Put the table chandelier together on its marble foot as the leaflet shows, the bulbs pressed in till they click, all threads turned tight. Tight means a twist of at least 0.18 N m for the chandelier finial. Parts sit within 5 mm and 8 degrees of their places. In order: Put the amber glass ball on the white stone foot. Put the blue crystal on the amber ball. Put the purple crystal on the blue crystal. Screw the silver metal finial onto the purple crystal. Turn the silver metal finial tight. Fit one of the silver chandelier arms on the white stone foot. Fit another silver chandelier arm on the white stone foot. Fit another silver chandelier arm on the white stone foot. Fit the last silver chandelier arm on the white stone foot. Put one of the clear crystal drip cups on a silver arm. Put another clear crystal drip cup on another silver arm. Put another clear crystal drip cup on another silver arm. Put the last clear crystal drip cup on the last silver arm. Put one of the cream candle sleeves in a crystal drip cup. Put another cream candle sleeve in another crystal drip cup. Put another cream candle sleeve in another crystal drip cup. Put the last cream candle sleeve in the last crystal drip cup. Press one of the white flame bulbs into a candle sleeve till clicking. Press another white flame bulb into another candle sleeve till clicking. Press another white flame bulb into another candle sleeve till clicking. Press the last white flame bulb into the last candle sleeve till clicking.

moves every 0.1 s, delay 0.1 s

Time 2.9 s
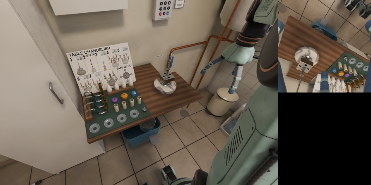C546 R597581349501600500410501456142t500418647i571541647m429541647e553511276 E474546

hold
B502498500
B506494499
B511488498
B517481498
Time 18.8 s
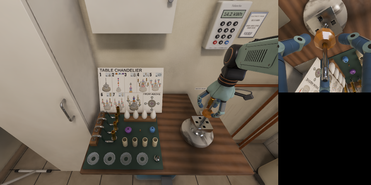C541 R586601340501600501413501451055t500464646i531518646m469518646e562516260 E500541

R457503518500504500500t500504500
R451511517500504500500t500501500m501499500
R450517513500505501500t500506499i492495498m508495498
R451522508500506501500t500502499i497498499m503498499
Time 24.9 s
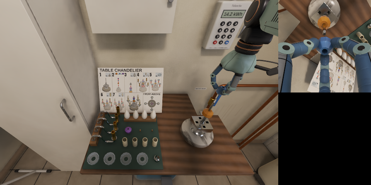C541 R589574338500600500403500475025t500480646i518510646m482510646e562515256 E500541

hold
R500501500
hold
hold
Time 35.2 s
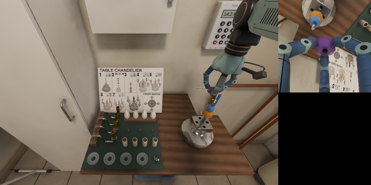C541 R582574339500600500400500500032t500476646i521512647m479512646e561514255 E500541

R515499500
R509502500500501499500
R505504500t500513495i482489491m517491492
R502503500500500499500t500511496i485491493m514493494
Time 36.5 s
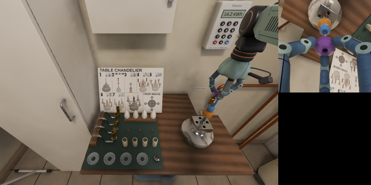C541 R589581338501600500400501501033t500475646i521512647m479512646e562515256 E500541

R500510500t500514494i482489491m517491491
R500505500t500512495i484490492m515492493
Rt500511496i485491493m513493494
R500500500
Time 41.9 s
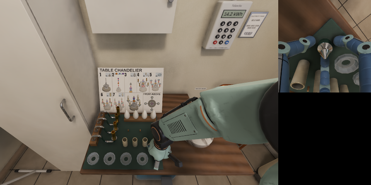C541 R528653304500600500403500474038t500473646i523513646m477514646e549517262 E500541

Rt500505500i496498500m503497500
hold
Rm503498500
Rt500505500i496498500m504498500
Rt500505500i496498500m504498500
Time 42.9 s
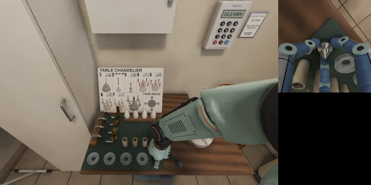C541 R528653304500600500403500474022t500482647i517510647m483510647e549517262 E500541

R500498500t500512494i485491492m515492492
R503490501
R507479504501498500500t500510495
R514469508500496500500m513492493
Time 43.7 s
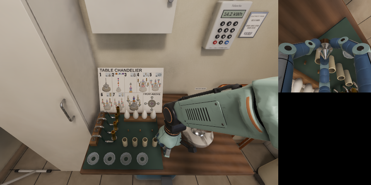C541 R540631310500600501407500464021t500483646i516510646m484509646e556512247 E500541

R529461517500491500500
R529461517500491499500
R529462518500491499500
R530462518500490499500
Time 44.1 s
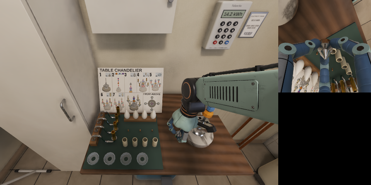C541 R552614318500600501412500452021t500483646i516510646m484509646e557511242 E500541

R530463518499490499500
R530463518500491499500
R530464518500491499500
R531464518500491499500
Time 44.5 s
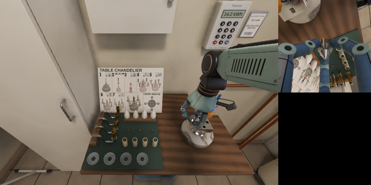C541 R564600324500600500419500441021t500483646i516510646m484509646e557511242 E500541

R531464519500491499500i486491492m514494493
R531465519500492500500
R531466518500493500500
R528473516500494499500
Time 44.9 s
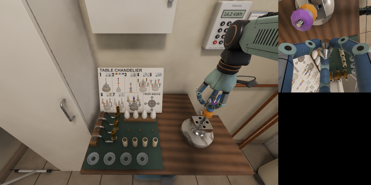C541 R579582333500600500428500430020t500483646i516509646m484510646e559513250 E500541

R523481513500496499500
R517489510500498499500
R513495508500499500500
R508500505500499500500
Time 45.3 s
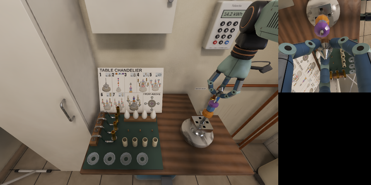C541 R588576338500600500431500427020t500483646i516509646m484510646e562515256 E500541

R503503502
R501503501
hold
hold
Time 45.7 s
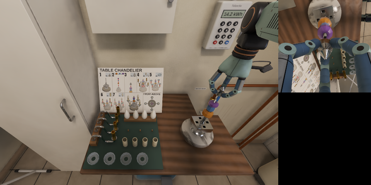C541 R589577339501600500432500427020t500483646i516509646m484510646e562515257 E500541

hold
R500506500
R500513500499499500500i485492492m513492493
R500516500
R499516500
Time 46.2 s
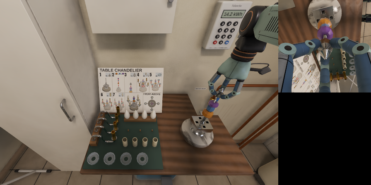C541 R589581339501600499432500426020t500483646i516510646m484509646e562515257 E500541

R499513500
R500509500
R500505500
R500502500
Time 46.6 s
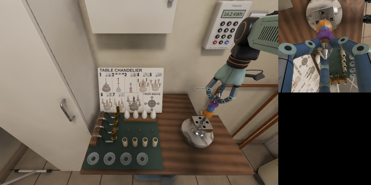C541 R588586339501600499432500426020t500483646i516510646m484509646e562515257 E500541

hold
hold
R500501499t500511495i485491491m514492492
R500503499501504500500
R500502499501523500500
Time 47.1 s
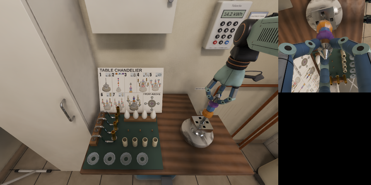C541 R588587338501600499432500427020t500483646i516510646m484509646e562515257 E500541

R500501499500544500500
R500501500500553500500
R500501500500554500500
R500501499500555500500
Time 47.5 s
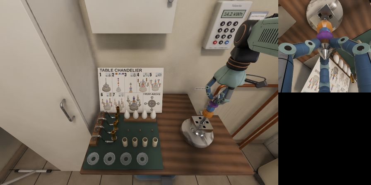C541 R588587338501600500402501482020t500483646i516509646m484509645e562515257 E500541

R500501500500555500500
R500501500500555500500
R500501500500555500500
R499501500500554501500
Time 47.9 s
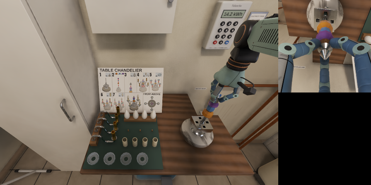C541 R589587338501600500421501561020t500483646i516509646m484509645e562515257 E500541

R499501500500554501500
R500501500500554500500
R499501500500555500500
R499501501500555500500
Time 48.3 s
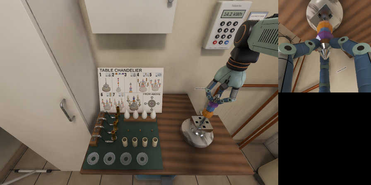C541 R589587338501600500490500600020t500483646i516509646m484509645e562515257 E500541

R500501501500554500500
R500500501500555500500
R500500501500555500500
R500501501501554500500
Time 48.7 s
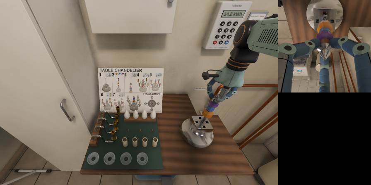C541 R589587338501600500567500574020t500483646i516509646m484509645e562515257 E500541

R500501501501554500500
R500500501500555500500
R500500501500555500500
R500500501500555500500
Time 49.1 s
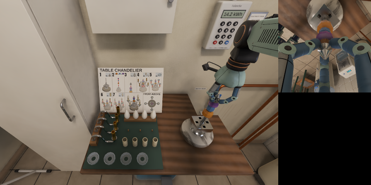C541 R588587338501600500600499501020t500483646i516509645m484509645e562515257 E500541

R500500501501554500500
R501500501500555500500
R501500501500555500500
R501500501500555499500
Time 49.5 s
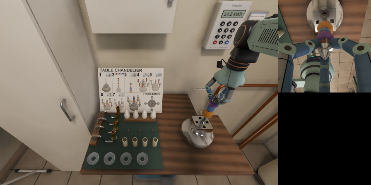C541 R588587338500600500568500427020t500483646i516509645m484509645e562515257 E500541

R501500500500550499500t500509496i488494494m511495495
R501500500500532500500t500503499i496498499m504498499
R501500500500511500500t500499500i501500500m499500500
Rt500497500i503501500m497501500
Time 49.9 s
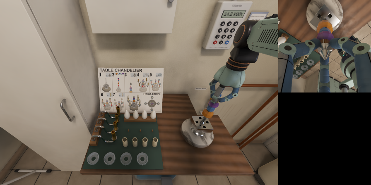C541 R588587338501600500516500401022t500482646i517510646m483509646e562515257 E500541

Rt500496500i504502500m497502500
hold
Ri501501500
Rt500498500i501500500
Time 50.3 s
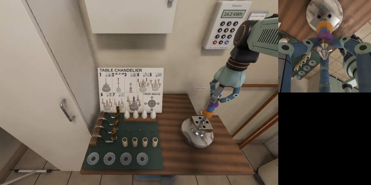C541 R589587338501600500516500401029t500478646i520511646m480511646e562515257 E500541

R500500500500496500500t500498500i501501500m499501500
R500500500500477500500t500498500
R500500500500457500500t500498500m499501500
R500500500500448500500
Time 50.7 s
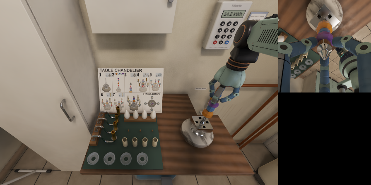C541 R589587338501600500539500408032t500476646i521512646m479512646e562515257 E500541

R500500500500445500500
R500500500500446500500
R500500500500446500500
R500500500500445500500
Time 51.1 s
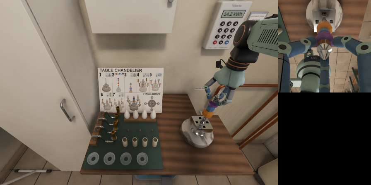C541 R589587338501600500594499465033t500475646i521512646m479512646e562515257 E500541

R500500500500445500500
R500500500500446500500
R500500500500446500500
R500500500500446500500
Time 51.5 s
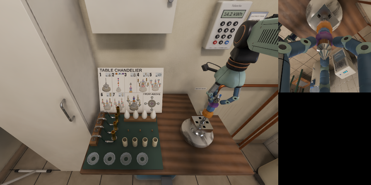C541 R589587338501600501589499546033t500475646i521512646m479512646e562515256 E500541

R500500500499445500500
R500500500499446500500
R500500500500446500500
R500500500500446500500
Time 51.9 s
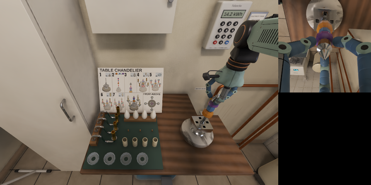C541 R589587338501600500526500596033t500475646i521512646m479512646e562515257 E500541

R500500500500445500500
R500500500500445500500
R500500500500445500500
R500500500500446500500
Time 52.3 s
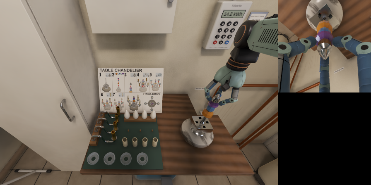C541 R589587338501600500447500585033t500475646i521512646m479512646e562515257 E500541

R500500500500446500500
R500500500500446500500
R500500500500445500500
R500500500500446500500
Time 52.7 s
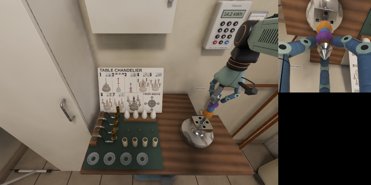C541 R589587338500600500402500519033t500475646i521512646m479512646e562515257 E500541

R500500500500445499500
R500501500500445499500
R500500500500449500500
R500500500500468500500
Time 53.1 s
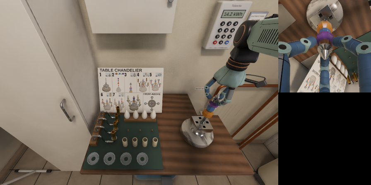C541 R589587338501600500420501440033t500475646i521512646m479512646e562515257 E500541

hold
hold
hold
Rt500504500i497498500m503498500
hold
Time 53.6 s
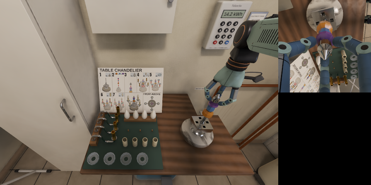C541 R589587338501600500432501427033t500475646i521512646m479512646e562515257 E500541

Rt500504500m504498500
Rt500504500i497498500m504498500
Rt500504500i497498500m504498500
Rt500504500i497498500m499500500
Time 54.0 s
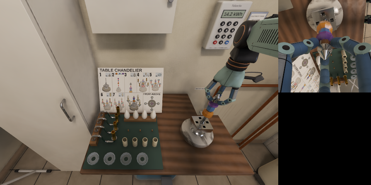C541 R589587338501600500432501427024t500481647i517510646m483510647e562515257 E500541

Rt500501500i500500501m501500500
Rt500505498i494497497m507496497
Rt500508496i489494494m513493494
Rt500509496m513493494
R500500500500512500500m511493494
R500500500500534500500
R500500500500549500500
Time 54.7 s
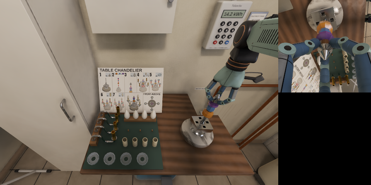C541 R589587338501600500422501437021t500482646i516509646m484509646e562515257 E500541

R500500500500554500500t500509496i488494494m511493494
R500500500500555500500t500510495i487493493m513492493
R500500500500554500500t500511494i485492492m514492492
R500500500500554500500t500512494i484492492m515491492
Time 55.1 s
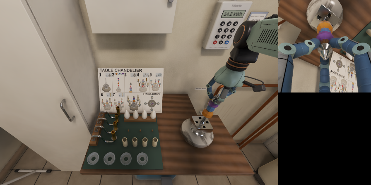C541 R589587338501600500401501513021t500482646i516509646m484509646e562515257 E500541

R500499500500555500500
R499499500500555500500
R499500500501554500500
R500499500501554500500
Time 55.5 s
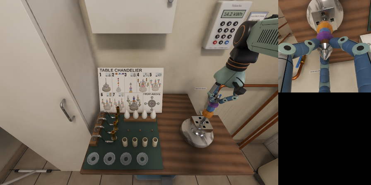C541 R588588338501600500443501582020t500482646i516509646m484509646e562515257 E500541

R500499500500555501500
R500500501500554501500
R500500501500554500500
R500499501500555500500
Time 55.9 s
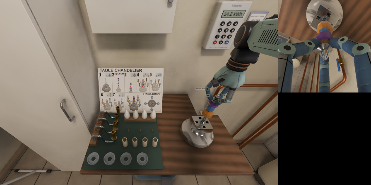C541 R589588338501600500521500598020t500482646i516509646m484508646e562515257 E500541

R500500501500554500500
R500500501500555500500
R500499501500555500500
R500499501500554500500
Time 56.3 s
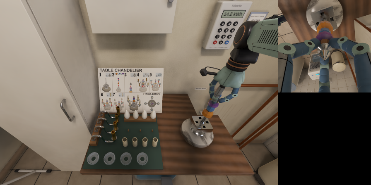C541 R588588338501600500586499551020t500482646i516509646m484508646e562515257 E500541

R500500501500555500500
R500500500500555500500
R500500500500555500500
R500500501500555499500
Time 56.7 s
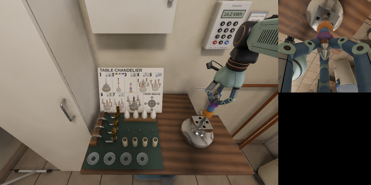C541 R588588338501600500596499471020t500482646i516509646m484508646e562515257 E500541

R500499500500555499500
R501500500500555500500
R501500500500555500500
R500499500500542500500t500506497i492496496m508496496
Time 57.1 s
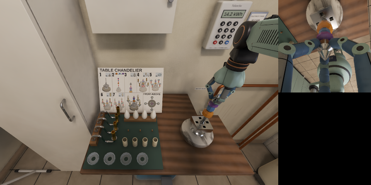C541 R588588338501600500543499410020t500482646i516509646m484508646e562515257 E500541

R500500500500520500500t500501500i500500501m501500500
Rt500498500i502501500m498501500
Rt500496500i503502500m497502500
R501500500500500500500t500496499i503502499m497502499
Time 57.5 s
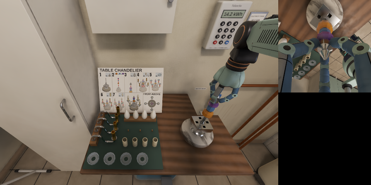C541 R588588338501600500516500401024t500480646i518510647m483510646e562515257 E500541

Rt500497500m497501500
R500500500i502502500m497501500
Rt500499501m498501501
R500500500500488500500t500499501i501501501
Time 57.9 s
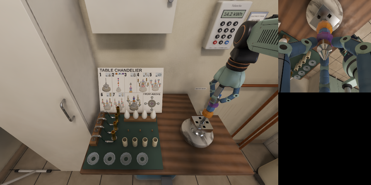C541 R589588338501600500516500401031t500476646i520512646m479511646e562515257 E500541

R500500500500466500500
R500500500500450500500t500499500m500501500
R500500500500445500500
R500500500500446500500
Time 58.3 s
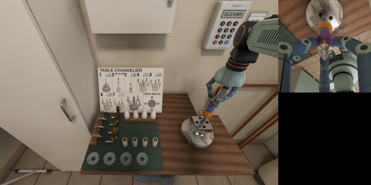C541 R589588338501600500565499424033t500475647i521512647m479512647e562515257 E500541

R500500500500446500500
R500500500500446500500
R500500500500446500500
R500500500500445500500
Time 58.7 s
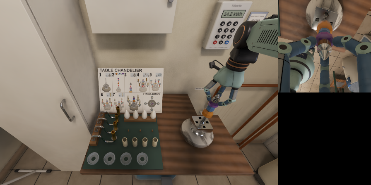C541 R589588338501600500600499496034t500475647i521512647m479512647e562515257 E500541

R500500500500445500500
R500500500500446500500
R500500500500445500500
R500500500500445500500
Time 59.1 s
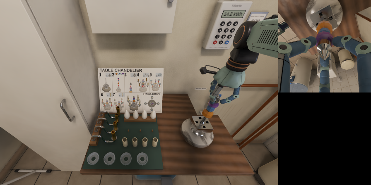C541 R589588338501600500571499571034t500475647i521512647m479512647e562515256 E500541

R500500500500445500500
R500500500499446500500
R500500500499446500500
R500500500500445500500
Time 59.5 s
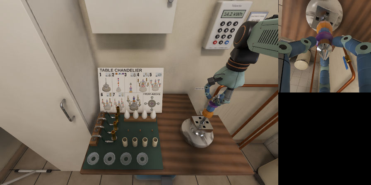C541 R589588338501600500506500600034t500475647i521512647m479512647e562515257 E500541

R500500500500446500500
R500500500500446500500
R500500500500446500500
R500500500500446500500
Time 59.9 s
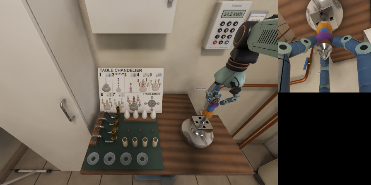C541 R589588338501600500423500564034t500475647i521512647m479512647e562515257 E500541

R500500500500446500500
R500500500500445500500
R500500500500446500500
R500500500500445500500
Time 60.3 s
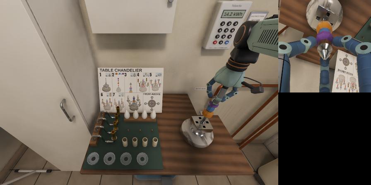C541 R589588338500600500401500487034t500475647i521512647m479512647e562515257 E500541

R500500500500445500500
R500500500500458500500
R500500500500480500500
hold
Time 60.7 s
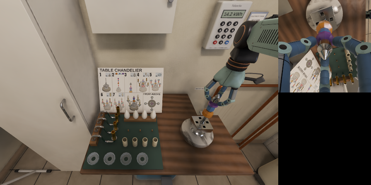C541 R589588338501600499429500430034t500475647i521512647m479512647e562515257 E500541

hold
Rt500505500i495497500m504497500
hold
Rt500505500i495497500m504497500
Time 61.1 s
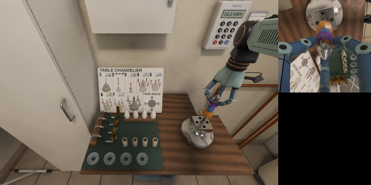C541 R589588338501600499432500427030t500477647i519511647m480511647e562515257 E500541

Rt500505500i495497500m505497500
Rt500505500i499499500m505498500
Rt500502499i496498498m503499499
Rt500507496i490494494m509495495
Rt500509495i486492493m512493493
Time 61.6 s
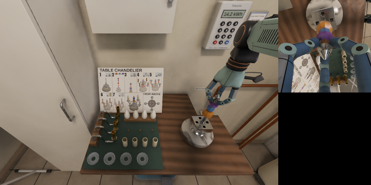C541 R589587338501600500432500427023t500481647i517510647m483510647e562515257 E500541

R500500500500503500500
R500500500500522500500i488493494
R500500500500543499500
R500500500500553499500t500509496i487494493m511493494
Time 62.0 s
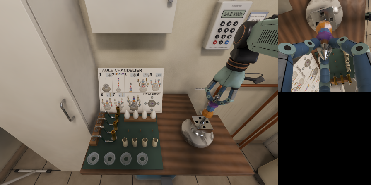C541 R589588338501600500417500444021t500482646i516508647m484510646e562515257 E500541

R500500500500555500500t500510495i485493492m513491492
R500500500501555500500t500512494i483493491m514490491
R500499500500555500500i482493491m515490491
R500499500500554500500
